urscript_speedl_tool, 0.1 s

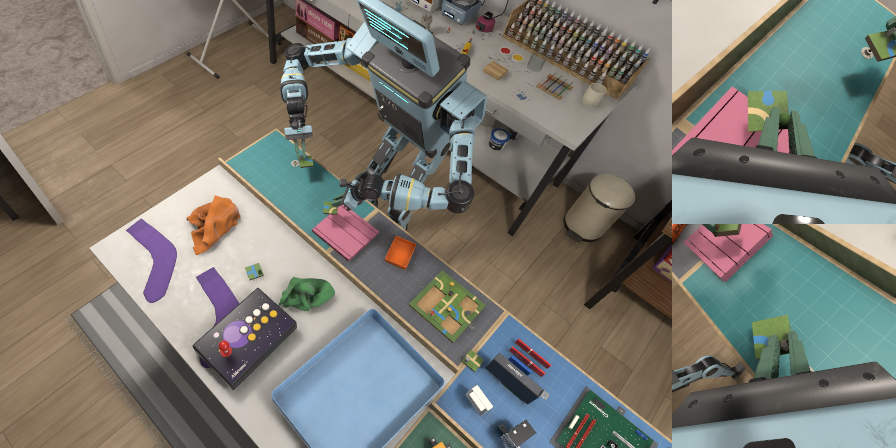R -65 1520 1381, 14 76 -64, -98 0 -20, 14. L 82 1520 1142, -62 75 21, 31 -1 95, 14. Base. Camera 1624, 5 83 56, 100 -5 0

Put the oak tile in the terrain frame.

speedl(in_tool([0.000, 0.000, 0.000, 0.00, 0.00, 0.00]), a=5) # right
rq_move(255) # right
speedl(in_tool([0.000, 0.000, 0.000, 0.00, 0.00, 0.00]), a=5) # left
rq_move(255) # left
set_base([0.041, 0.043, 0.12])
